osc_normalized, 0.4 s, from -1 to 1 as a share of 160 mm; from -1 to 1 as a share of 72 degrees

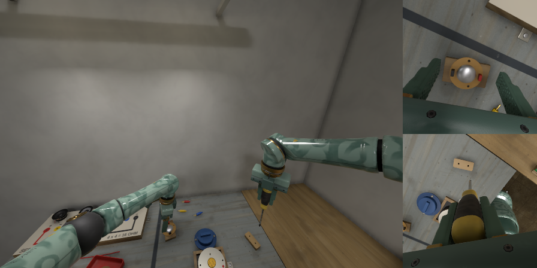R 553 -138 295, 3 -1 -100, -41 -91 0, 29. L 541 282 88, -10 18 -98, 85 53 1, 79. Base. Camera 135 18 688, 92 18 -35, 20 -98 0

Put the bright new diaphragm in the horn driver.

[0.000, 0.000, 0.000, 0.000, 0.000, 0.000, 1.00, 0.056, -0.045, -0.013, 0.004, 0.009, 0.048, -0.44, 0.000, 0.000, 0.000]
